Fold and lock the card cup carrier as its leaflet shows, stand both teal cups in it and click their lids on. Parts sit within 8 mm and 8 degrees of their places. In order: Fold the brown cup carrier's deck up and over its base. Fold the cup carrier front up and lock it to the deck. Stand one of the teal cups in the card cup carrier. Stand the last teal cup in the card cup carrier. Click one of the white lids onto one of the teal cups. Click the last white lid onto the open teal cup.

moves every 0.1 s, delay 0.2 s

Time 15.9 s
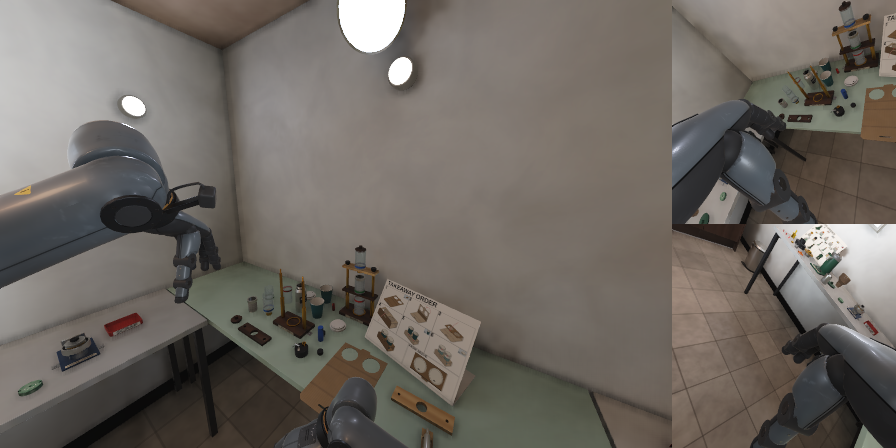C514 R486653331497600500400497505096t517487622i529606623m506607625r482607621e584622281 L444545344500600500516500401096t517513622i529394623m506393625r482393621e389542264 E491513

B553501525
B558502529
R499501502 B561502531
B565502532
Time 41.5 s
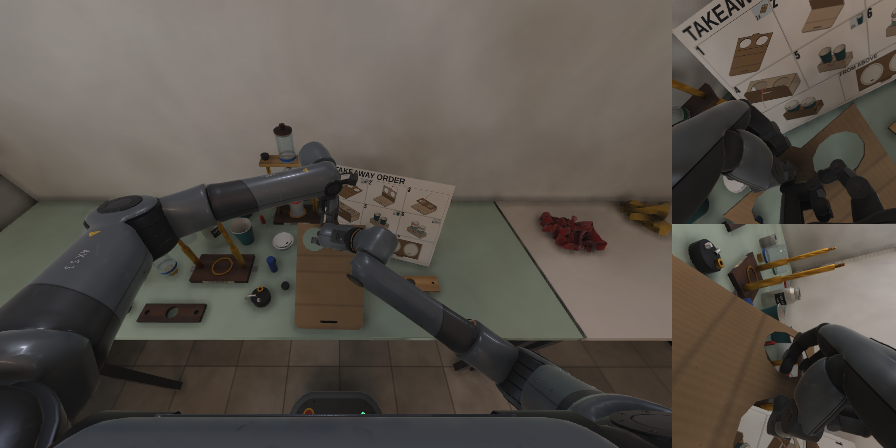C549 R501640357498577564402485515015t517524608i526566610m506545563r486542556e588616263 L502629365500588453485454413001t517461624i524443625m506445625r487459567e426568308 E500549

Rt500501499i500498499 Li499508497m500506497r500500497
Rt500499500i500501500 Lr500500497
Rt500498500 Lr500500497
Rt500497500i500502500 Lr500500497
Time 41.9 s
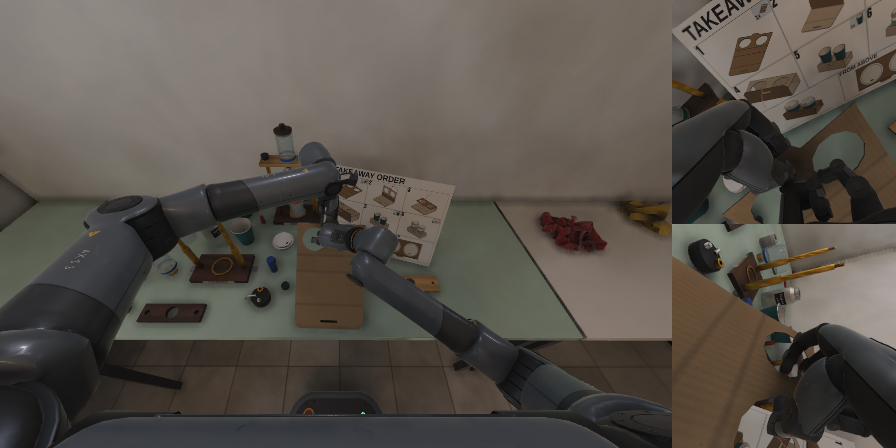C549 R501639357498577564402485515015t517524608i526566610m506545563r486542556e588616263 L502629365500588453485453413000t517460623i524445624m506446623r487459563e426568308 E500549

Rt500495500i501507500m500499503r500499503 Lr500500497
Rt500491500i501511499m500499507r500498506
Rt500494500i501508499m500498507r500498508 Lr500499497
Rm500500507
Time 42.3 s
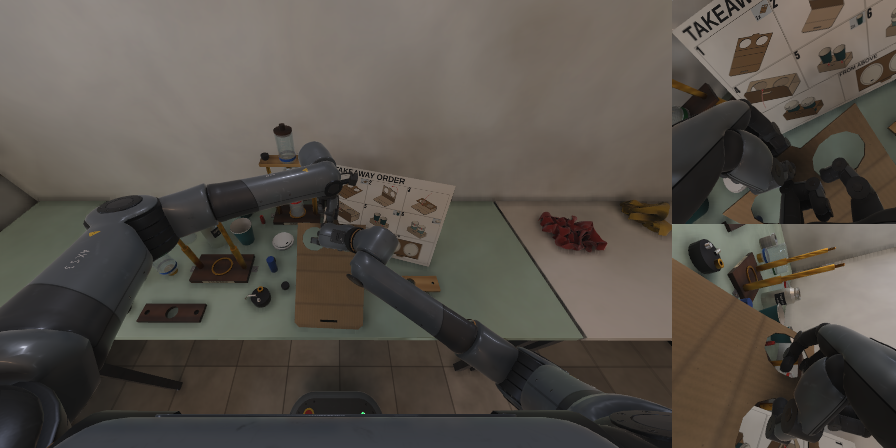C549 R501640357498577564402485515021t517520608i526571610m506544565r487542558e588616263 L502629365500588453485454413000t517460623i524445624m506446623r487459560e426568308 E500549

Rm500500505r500500504
Lt501487495r500499499
Rm500500502r500500502
hold
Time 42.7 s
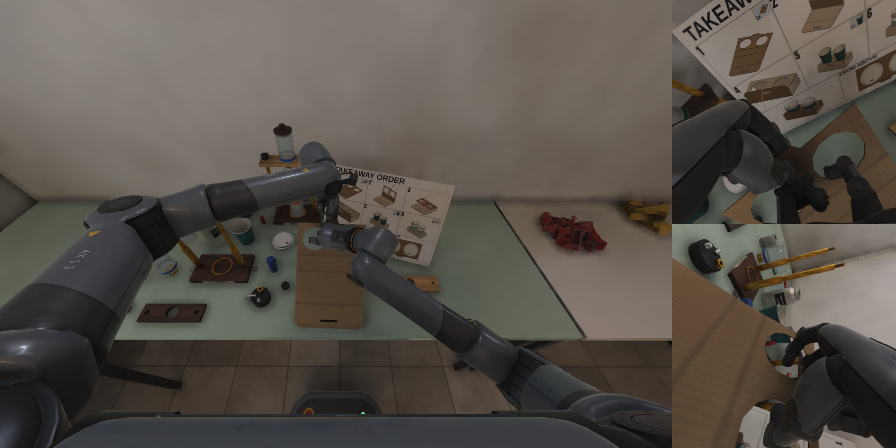C549 R501640357498577564402485515029t517515608i527577609m506544574r487540565e588616263 L502629365500588453485454413000t517460623i524445624m506446623r487458557e426568308 E500549

hold
R500498499
R500492493
R501485486
R502482481
R504484478
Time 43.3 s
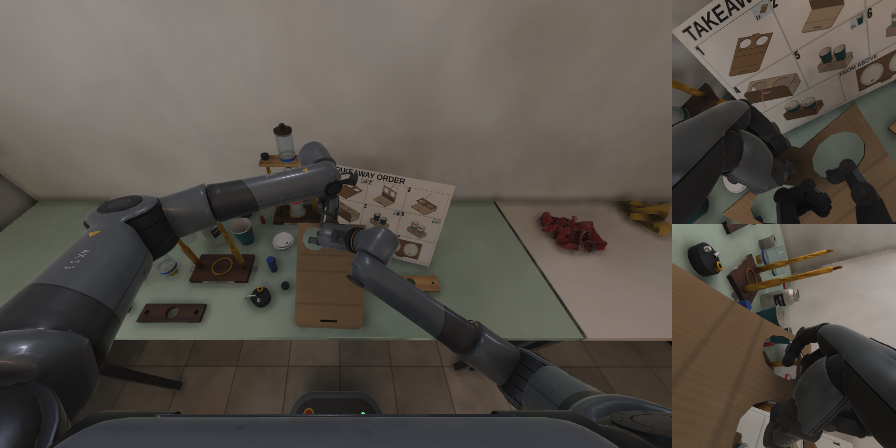C549 R501637355498577564402485515029t517515608i527577609m506544575r487540567e588616262 L502629365500588453485453413000t516459623i524445624m506446623r486458557e426568308 E500549

R511494476496498500500
R518507474491496501500e523492486
R524520472487494502500e529487483
R528528470486494502500e533482483
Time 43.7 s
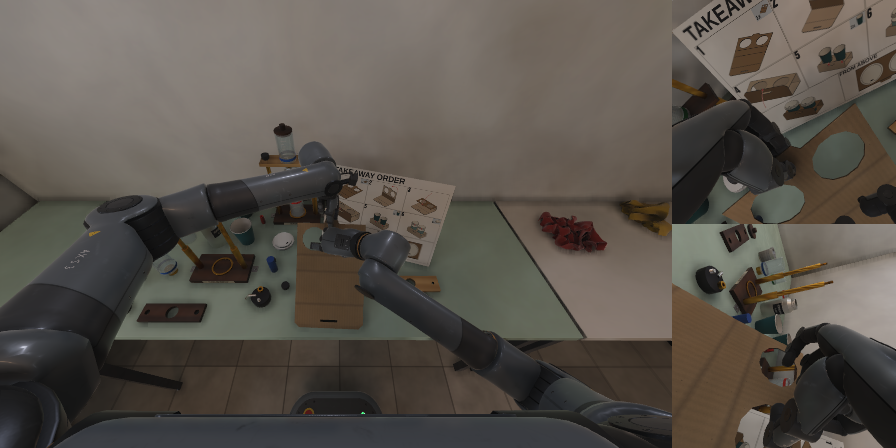C549 R504633346497579561402485514029t517515608i527577609m506544575r487540567e593615258 L502629365500588453485454413000t516459623i524445624m506446623r486458557e426568308 E500549

R530530469485494502500e534478484
R531531469485494501500
R531531470485494501500
R530532470485494502500
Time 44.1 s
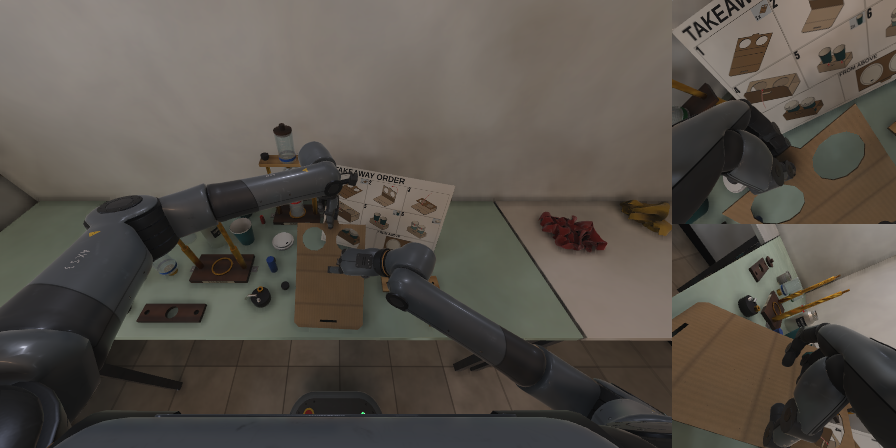C549 R516645332489590543402484508029t517515608i527577609m506544575r487540567e606608250 L502629365500588453485453413000t516459623i524445624m506446623r486458557e426568308 E500549

R530532470485494502500
R530531470485494502500
R529530471486494502500
R528529472486494501500
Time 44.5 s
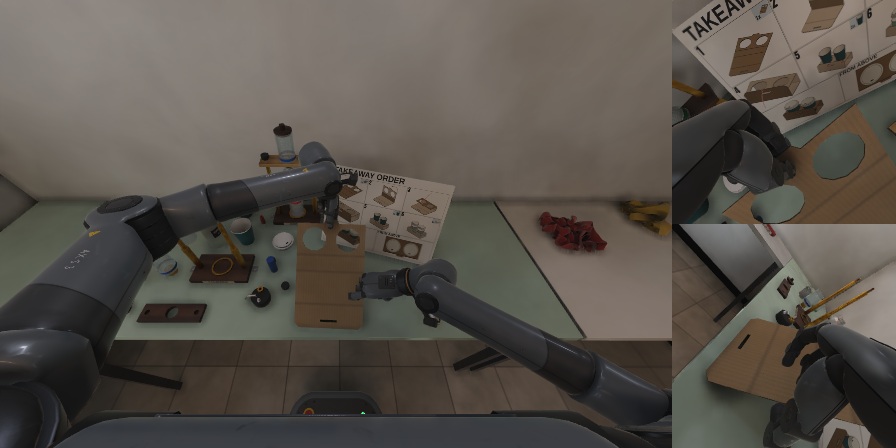C549 R529659318484596522402483503029t517515608i527577609m506544575r487540567e618597246 L502629365500588453485454413000t516459623i524445624m506446623r486458557e426568308 E500549

R523524477488495501500
R516517483491497501500
R509509490
R503503497498499500500
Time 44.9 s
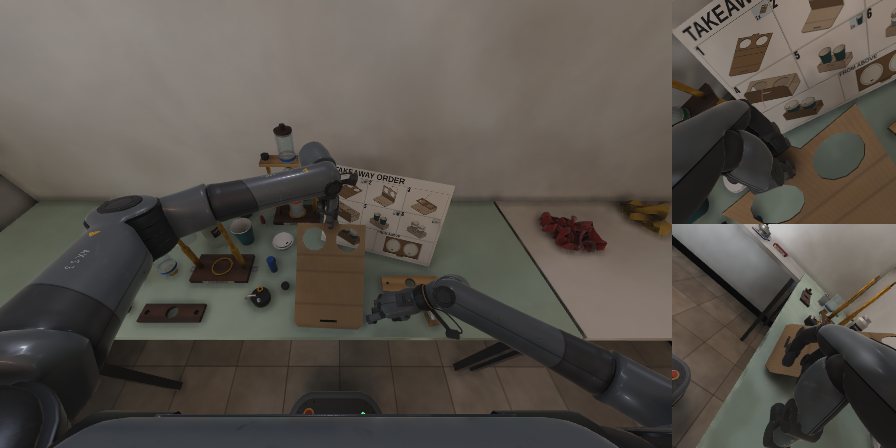C549 R540670307481598503402481499029t517515608i527577609m506544575r487540567e622591245 L502629365500588453485454413000t516459623i524445624m506446623r486458557e426568308 E500549

hold
hold
Ri500501500
Rt514508503i501507502m500500506r500500501
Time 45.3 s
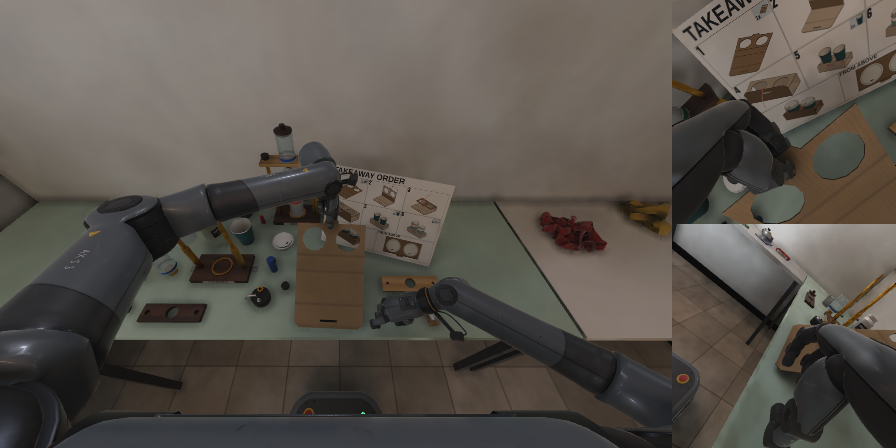C549 R541672305480598500402480498029t517515608i527577609m506544575r487540567e622591244 L502629365500588453485454413000t516459623i524445624m506446623r486458557e426568308 E500549

Rt537526502i503531506m500511531r500499515
Rt549548491i505549500m500554549r499526546
Rt538563474i505549490m500597527r494576546
Rt506565464i503531486m500596494r492597517
Rt489544472i502517486r492579484
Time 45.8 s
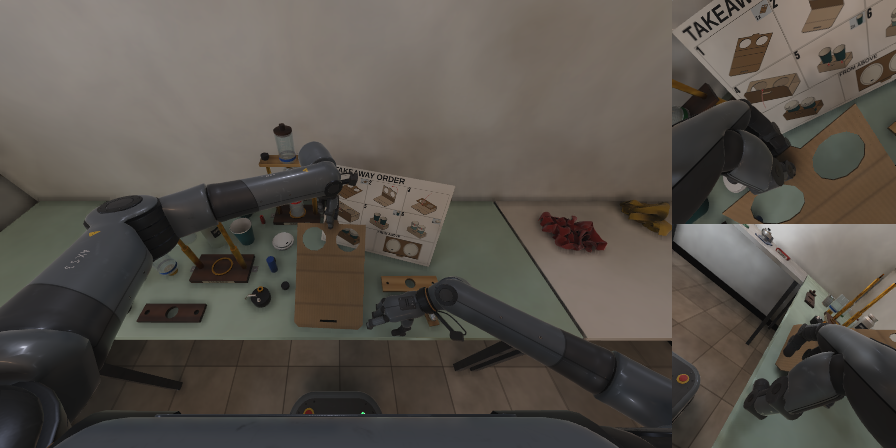C549 R541672305481598500402481498028t553537611i529607616m506556609r487540587e622591244 L502629365500588453485454413000t516459623i524445624m506446623r486458557e426568308 E500549

hold
Rt492506497i501505495m500506494
R499501499500501500500t496503499r500504496 Lt502484494i499510496m500507497
R496508499500503500500 L500500499500502500500t503477490i499514494m500510495
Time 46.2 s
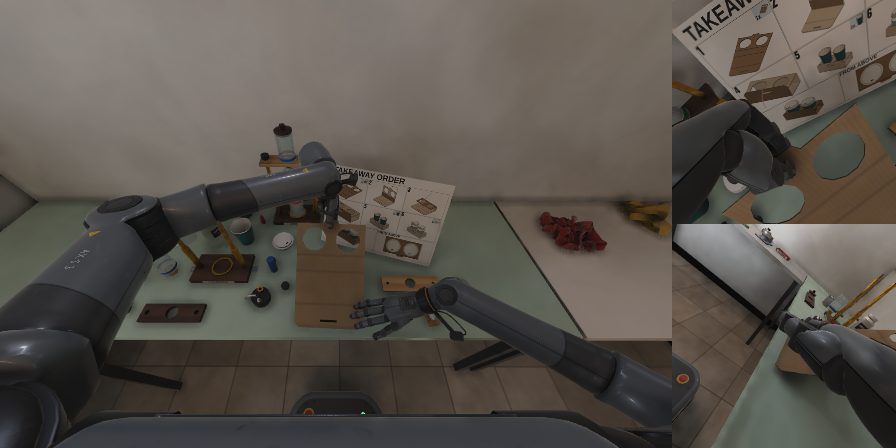C549 R541671305480598500402480498028t562601575i533641599m506651604r479641601e622591244 L502629365500588453485454413000t516459623i524445624m506446623r486458557e426568308 E500549

R494515500500504499500 L500499499500504501500t504476489i499515494m500511495
R495519502t501500500 L500500498
R498520505500501500500t501500500 L500500496501501500500
R500520506 L499501494503501500500
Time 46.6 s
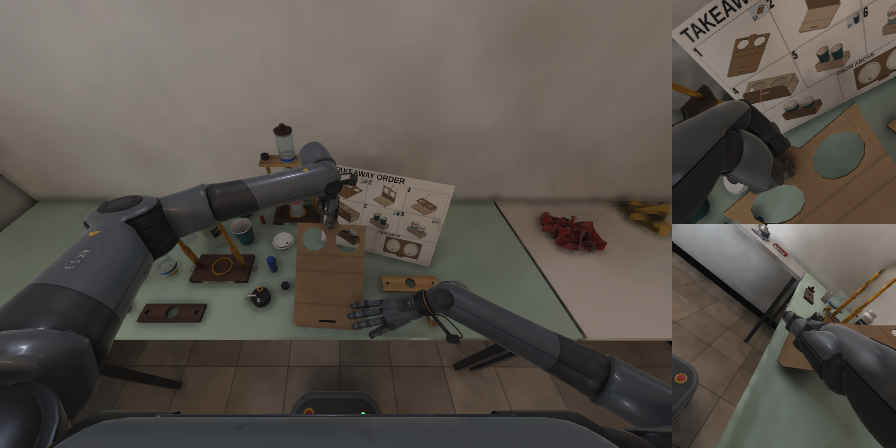C549 R540675305481598500402481502028t558603574i533643597m506653601r478645597e621593244 L502629365498588453483453413000t516459622i524445624m506447624r486458557e426568308 E500549

R500520505t498500500 L499501493504500500500
R500521503t499500500 L499502491504500500500
R501522502t499500500r500499501 L499502489505500500500
R503520501 L499501487506500499500
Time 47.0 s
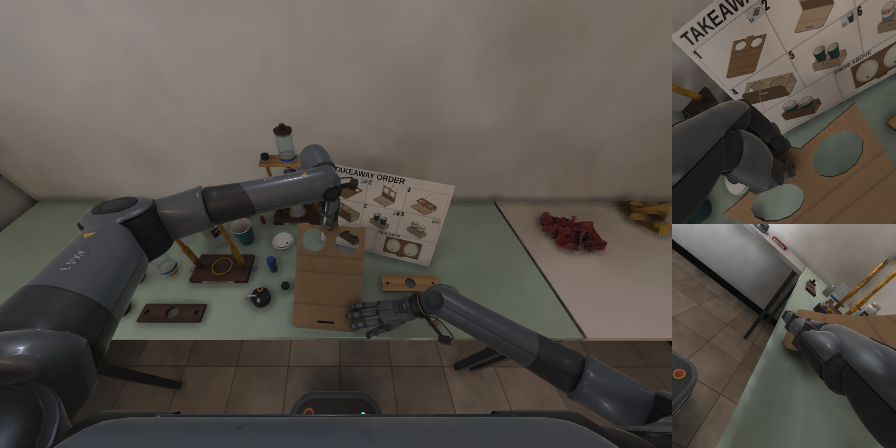C549 R539684307481598501402481503029t559603574i533643597m506653601r478646595e617598246 L502629362497590456482457412000t516459623i524446624m506447624r486458557e424569307 E500549

R503515501 L500499484508500499500
R502509500500500498500r500496505 L499492475511500500500
Ri500498502m500497504r501495505 L499485465515500500500e474495487
Rm500496505r501495505 L498482457517500499500e473497484
